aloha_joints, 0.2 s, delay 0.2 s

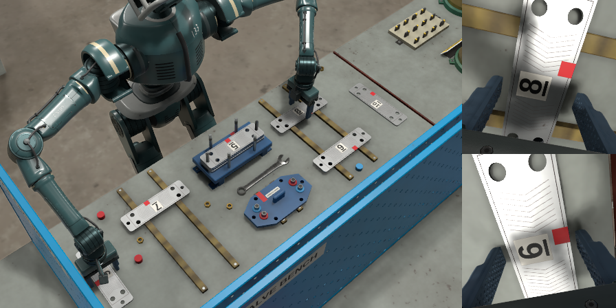R joints 87 77 -118 82 -86 59 6, 397 -525 829, 0 0 -100, -3 -100 0, 76. L joints 72 83 -100 123 72 -68 132, 316 360 856, 0 0 -100, 100 -2 0, 76. Torso joints 428. Base. Camera 1197 -698 2364, -47 39 -80, 64 77 0
[1.252, 1.453, -1.742, 2.140, 1.261, -1.189, 2.301, 0.69, 1.516, 1.339, -2.057, 1.437, -1.504, 1.034, 0.109, 0.69, 0.428, 0.000, 0.000, 0.000]

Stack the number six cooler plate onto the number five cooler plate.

[1.252, 1.453, -1.742, 2.140, 1.261, -1.189, 2.301, 0.69, 1.515, 1.339, -2.057, 1.436, -1.503, 1.034, 0.109, 0.33, 0.428, 0.000, 0.000, 0.000]
